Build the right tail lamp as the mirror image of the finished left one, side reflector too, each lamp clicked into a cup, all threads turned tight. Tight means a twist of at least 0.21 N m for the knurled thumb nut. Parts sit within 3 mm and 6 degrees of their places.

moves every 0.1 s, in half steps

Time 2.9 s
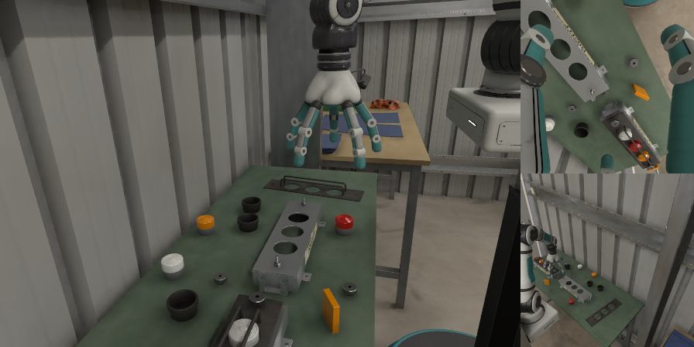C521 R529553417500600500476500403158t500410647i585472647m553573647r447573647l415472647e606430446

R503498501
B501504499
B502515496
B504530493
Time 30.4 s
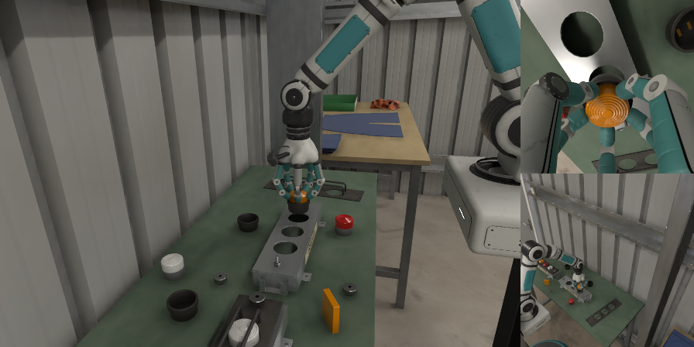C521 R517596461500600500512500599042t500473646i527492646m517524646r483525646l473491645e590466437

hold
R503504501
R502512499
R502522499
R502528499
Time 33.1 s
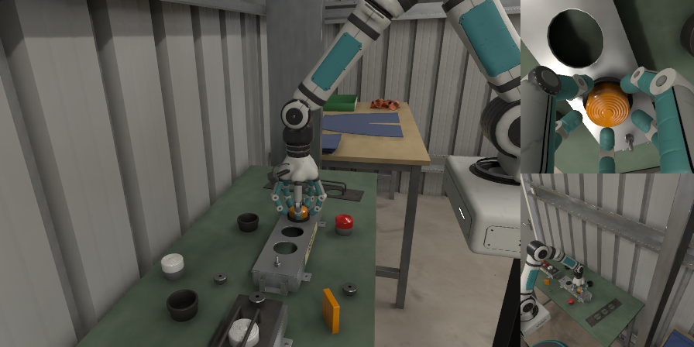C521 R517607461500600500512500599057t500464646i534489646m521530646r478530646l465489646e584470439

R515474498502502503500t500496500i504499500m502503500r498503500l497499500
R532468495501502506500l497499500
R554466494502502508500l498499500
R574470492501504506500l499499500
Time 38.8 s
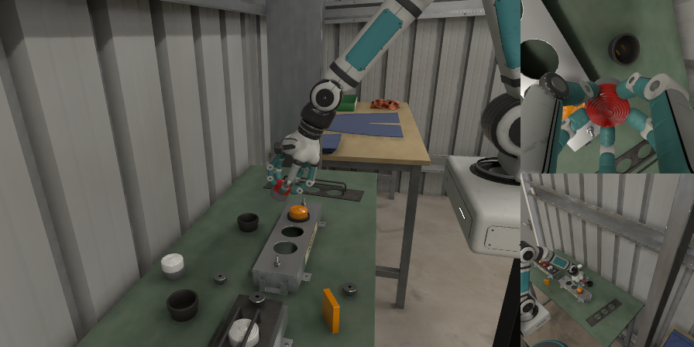C521 R506591464462591513514492599042t500472646i527491646m518524646r483524646l473492646e599462434

R409524518490496471500
R421528515487496461500
R437528511487498461500
R450524510490498467500
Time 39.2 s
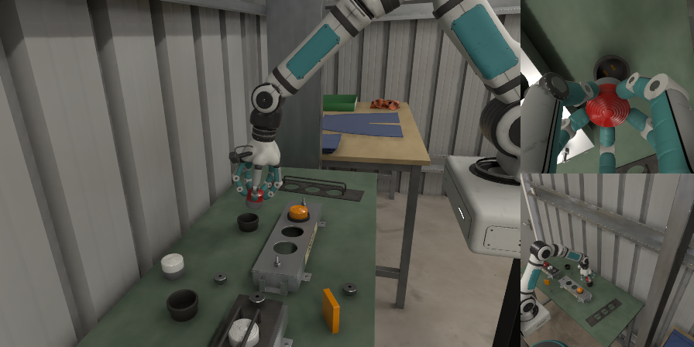C521 R489597467487599504510497599042t500472646i527491646m518524646r483524646l473492646e576475440

R467514507493498476500
R480508505495500487500
R492502502497500495500i479508489m486483490
hold
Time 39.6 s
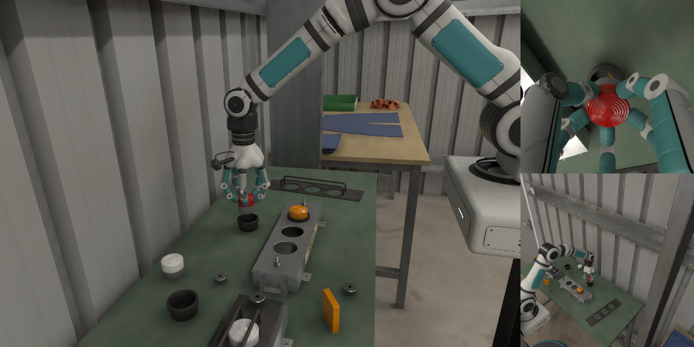C521 R483600468499600500509500600042t500472646i527491646m518524646r483524646l473492646e566483443

R504498502500500500500
hold
hold
R503506501
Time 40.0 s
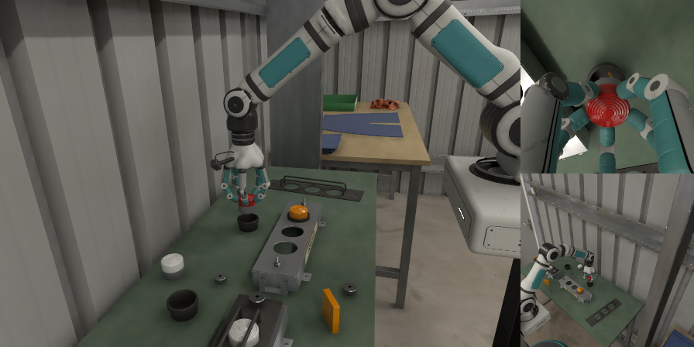C521 R483600468500600500509500600042t500473646i527492646m517524646r483524646l473492646e566483443

R504516500
R503530498499500498500
R502538499
R503540501
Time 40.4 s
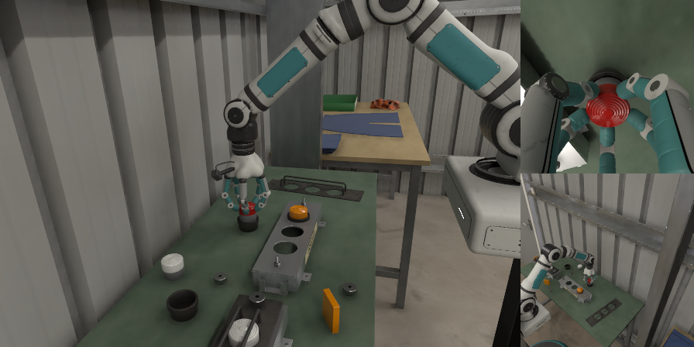C521 R484608468501600500509500600042t500472646i527492646m517524646r483524646l473492646e564486444

R503536501
R503532501
R503526501
R504524500r512484491
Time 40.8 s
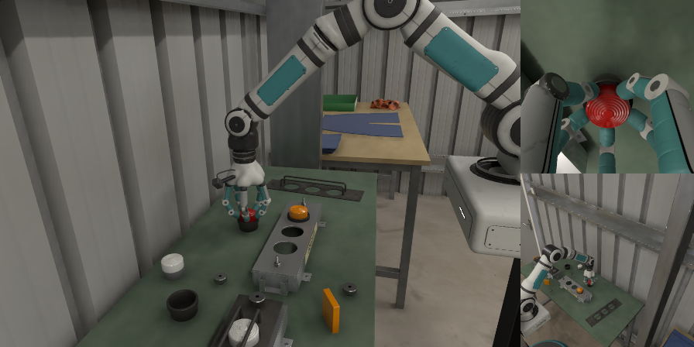C521 R484612468500600500509500600042t500473646i527492646m517524646r483524646l473492646e561488444

R503528501t500515493i480506490m488482490r512483490l521506489
hold
hold
R503512501
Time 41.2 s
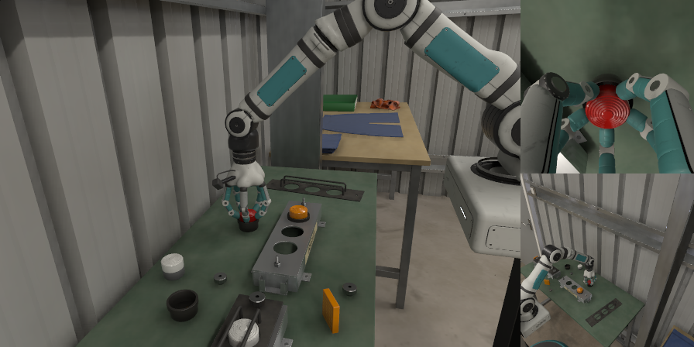C521 R484612468500600500509500600042t500473646i527492645m517524645r482524645l473492646e561488445

R503498501
R503490501
R504482500501500502500
R513464495503500505500
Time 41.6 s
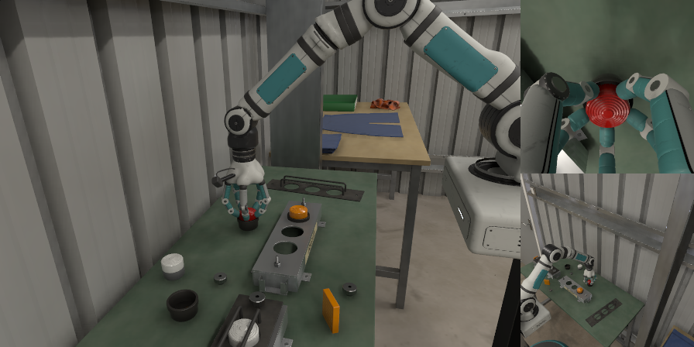C521 R484610467500600500509500600042t500473646i527492646m517524646r482524645l473492646e562487444

R521448488503500510500
R533436477504502514500
R545434465504504519500
R558442453504504519500
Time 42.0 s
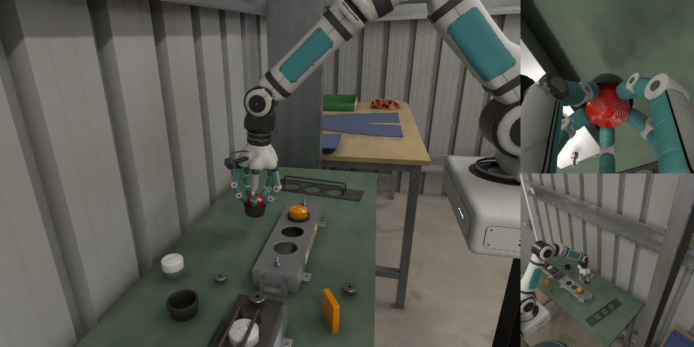C521 R491597461488599504511498599042t500473646i527492646m517524646r482524645l473492646e575475439

R569458444501504513500
R573480442497506499500
R569500444496506489500
R556510454494504482500
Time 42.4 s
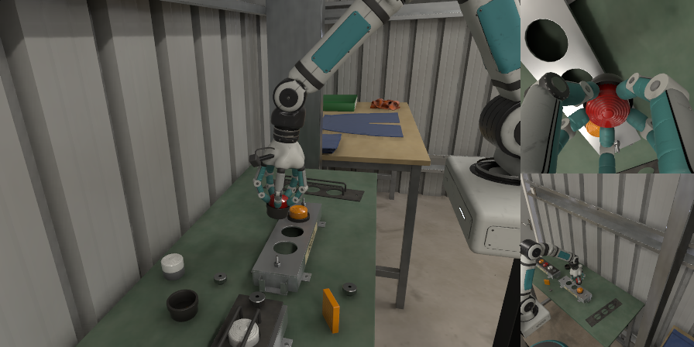C521 R505594450488599503515499599042t500473646i527492646m517524646r482524645l473492646e589466433

R546512464493502481500
R530508476495502484500
R518506487497502488500
R509502495
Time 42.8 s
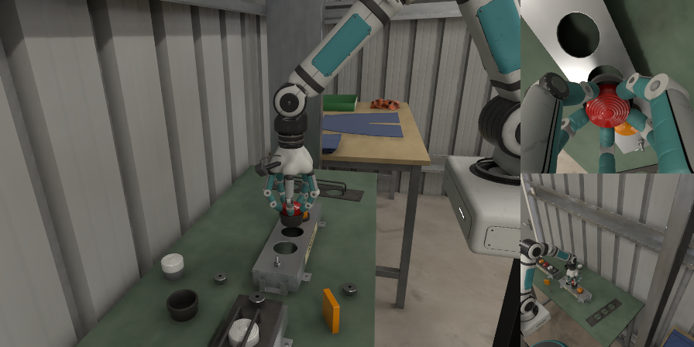C521 R512596444500600500516500599042t500473646i527492646m517524646r482524645l473492646e588466431

hold
hold
R504498502
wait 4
R504498502
hold
hold
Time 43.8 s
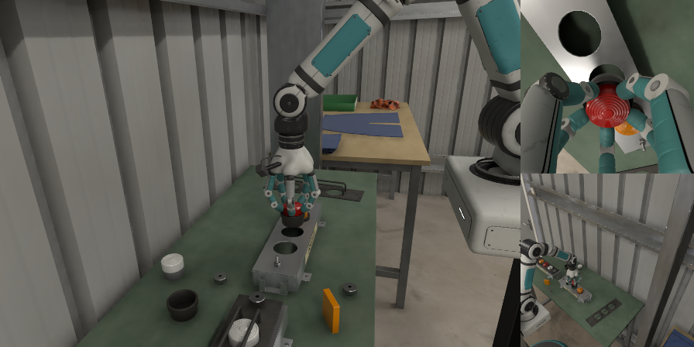C521 R512596444500600500516500599042t500473646i527492646m517524646r482524645l473492646e588467431

hold
R502504499
R501512497
R501520497
R501526497
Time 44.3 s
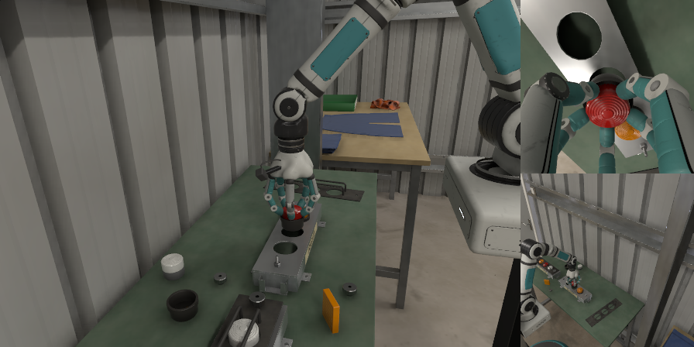C521 R512599443500600500516500599042t500473646i527492646m517524646r482524645l473492646e586467432

R502528499
R502526499
R503522501
R503522501
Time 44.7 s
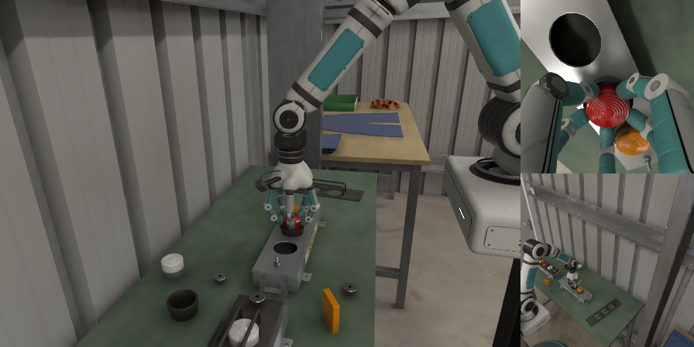C521 R512605443500600500516500599042t500473646i527492646m517524646r482524645l473492646e582470432

R503516501
R503510501
hold
hold
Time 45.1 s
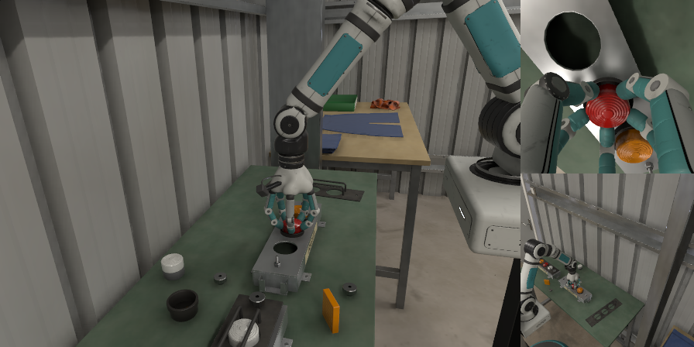C521 R512607443500600500516500599042t500473646i527492646m517524646r482524645l473492646e581470432

R503500501
Rt500511495i484505493m490487493r509487494l516505493
Rt500504498i494502498m496495498r503495498l506502498
Rt500499500i501500500m501500500r500501500l500499500
R503500501
Rt500499500m501500500r500500499l500500499
Ri501500500m500501500r500500499l499500500
Rt500497500i502499500m501502500r498502500l497499500
Rt500493500i506498500m503505500r496505500l495498500
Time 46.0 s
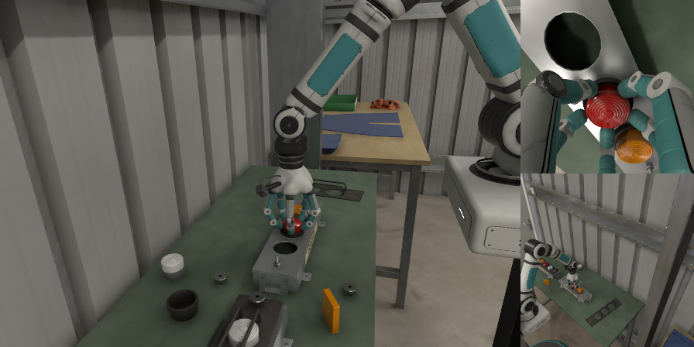C521 R512608443500600500516500599049t500469646i530491646m519527646r480527646l470491646e581470432

R503498501t500494500i505498500r496505501l495498500
Rm502502500r498503501
R503496501r500500501
R501490502
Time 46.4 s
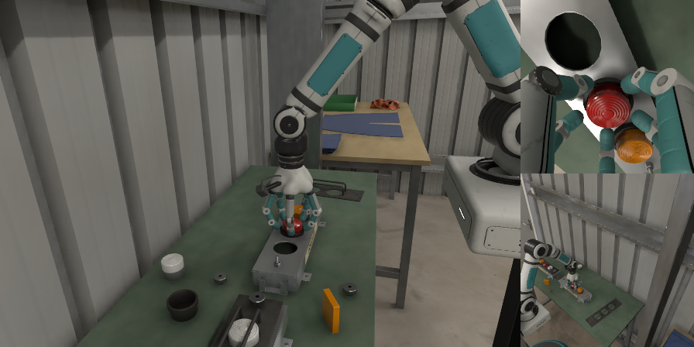C521 R512607443500600500516500599058t500464646i535489646m522530646r478531647l465489646e581470432

R500482500499500503500t500497500i503499500m501502500r500501500l497499500
R490474494502498511500t500496500i504498500m502503500r498502500l496498500
R478470490502498520500
R465470483504496530500
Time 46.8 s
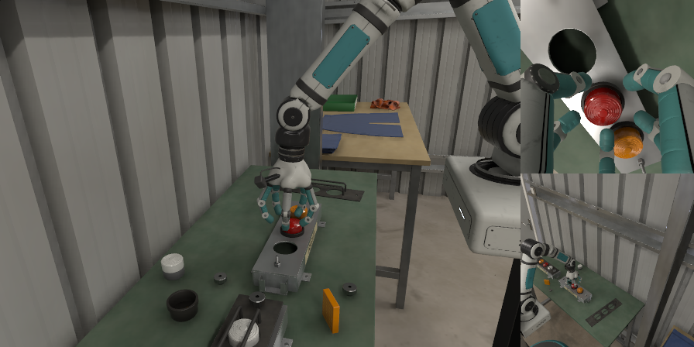C521 R508602441490599501515500599064t500460646i538488646m523532646r476532647l462488646e585468431

R449470479504494539500
R432476470504492544500
R419484464504492544500
R408492461502490536500
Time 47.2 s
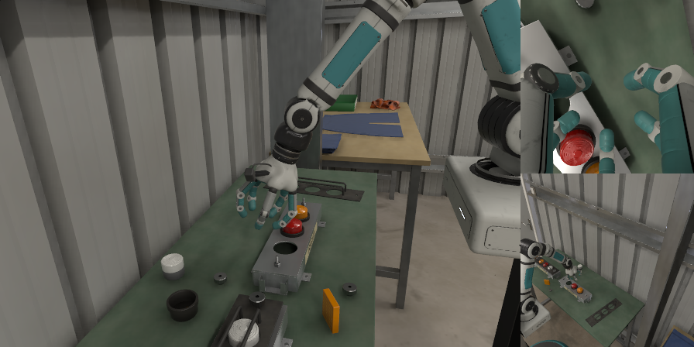C521 R491597434460592503509501600064t500460646i539488646m524533646r476532647l461487646e587467428

R400496458500490528500
R394500457499490519500
R397504458500490512500
R403508459501490509500
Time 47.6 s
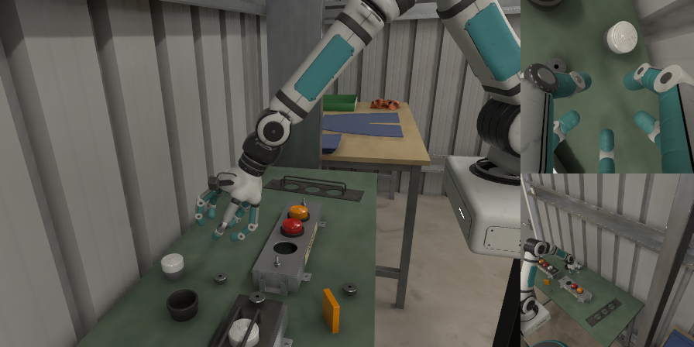C521 R467598424449586500501501600064t500460646i539488646m524533646r476532647l461487646e576473425

R412512463501490506500
R429514469501492506500
R446514478
R463508484500496504500
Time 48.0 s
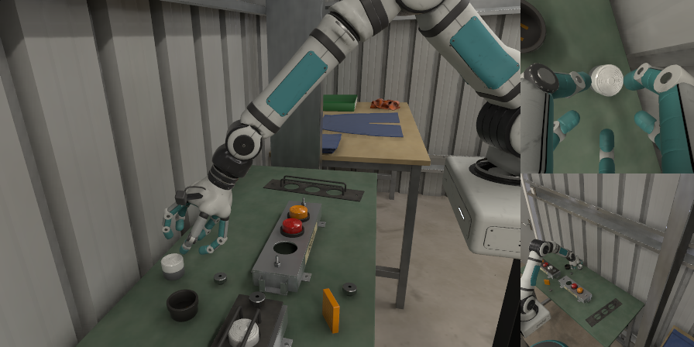C521 R452601418447584498497500600064t500460646i539488646m524533646r476532647l461487646e565482423

R479504491
R492500498
R500498500
hold
hold
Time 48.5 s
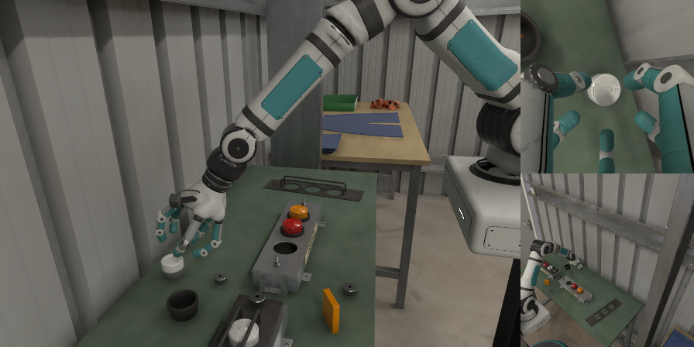C521 R450602417446584498495500600064t500460646i539488646m524533646r476532647l461487646e563484422

R498500501500500496500
R495502503500500488500
R490506503500500477500
R483510503502500467500
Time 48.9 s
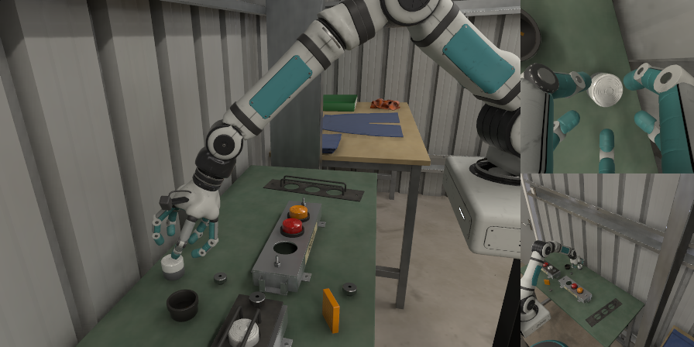C521 R448603417457590498495500600064t500460646i539488646m524533646r476532647l461487646e560487422

R478514501502500460500
R478514501501500458500
R480518502502500460500
R486522504501500462500
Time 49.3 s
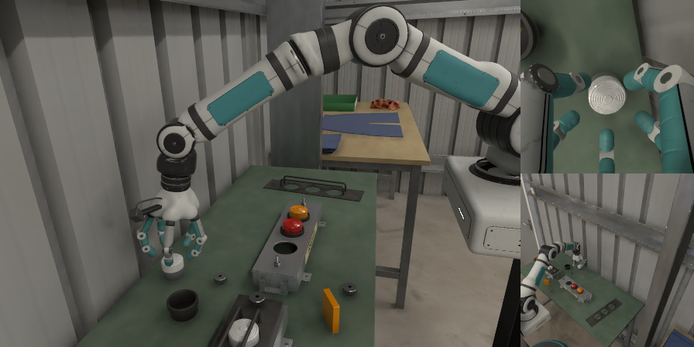C521 R444608418487599499495500600064t500460646i539488646m524533646r476532647l461487646e548503422

R491524501500502472500
R497522502502502483500
R501516502501500490500
R503510501r501499500
